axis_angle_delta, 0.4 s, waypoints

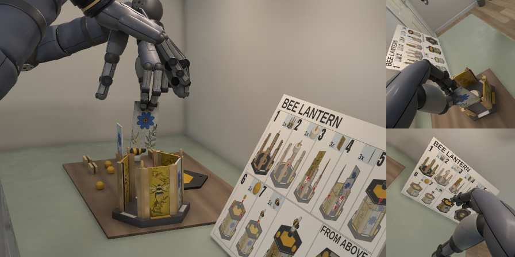R 554 -279 314, 0 0 -100, 100 0 0, 96, tips 15 -12 123, 21 106 124, 4 106 125, -13 107 122, -28 104 102. L 627 68 227, -11 -7 -99, -9 99 -6, 0, tips 15 -40 124, 24 -53 125, 6 -53 125, -10 -43 56, -22 -42 51. Camera 386 -1223 470, 25 94 -22, 97 -26 -1

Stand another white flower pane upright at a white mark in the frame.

right position: 0.0 0.0 0.0
left position: 0.2 0.1 -1.0; rotation: -0.45 -0.89 -0.10 0.8; thumb: 0.1 -1.0 -0.3; index: -0.1 0.4 -0.1; middle: 0.0 0.5 -0.3; ring: 0.0 0.0 0.0; little: 0.1 0.0 0.0
